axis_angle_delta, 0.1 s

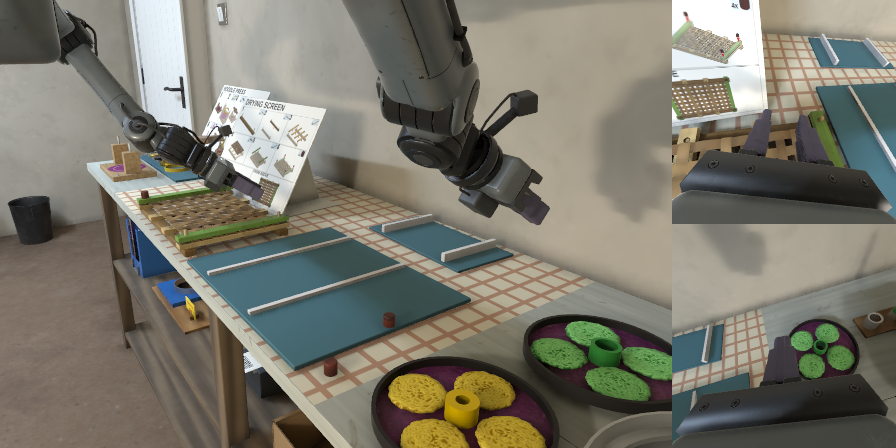R 599 -395 210, 82 -7 -57, -8 -100 0, 0. L 474 298 89, 80 -19 -57, -24 -97 0, 36. Base. Camera 50 -813 418, 48 81 -33, 86 -50 0

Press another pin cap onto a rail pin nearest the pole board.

right position: 0.0 0.0 0.0
left position: -0.1 -5.3 -0.2; rotation: 0.00 0.00 -1.00 3.0; gripper: 4.0
base: 0.0 0.0 0.0
